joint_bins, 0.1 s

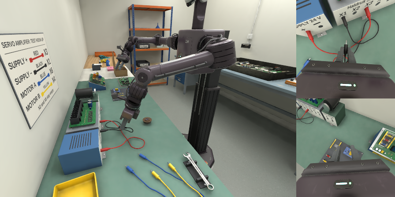R joints 86 84 -84 108 -50 7 82, 554 -323 225, 55 38 -74, 58 -82 0, 32. L joints 93 56 -110 85 -49 1 95, 610 306 84, 35 -16 -92, -43 -90 0, 12. Torso joints 729. Base. Camera 662 891 505, -27 -87 -43, -96 29 0

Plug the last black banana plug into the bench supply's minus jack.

129 128 129 128 127 128 128 75 128 123 129 118 124 124 146 0 126 128 128 128
